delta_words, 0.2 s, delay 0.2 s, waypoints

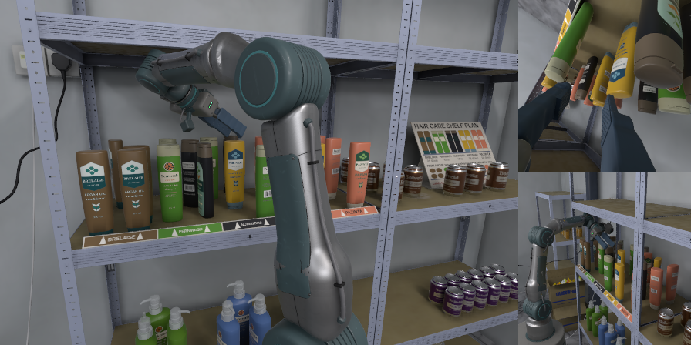R -90 65 834, 58 57 58, -71 0 70, 53. Base. Camera 1333, 0 22 98, 100 -1 0

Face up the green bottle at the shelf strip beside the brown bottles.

R right 52 near 36 tipnear 1 cw 16 B500501500
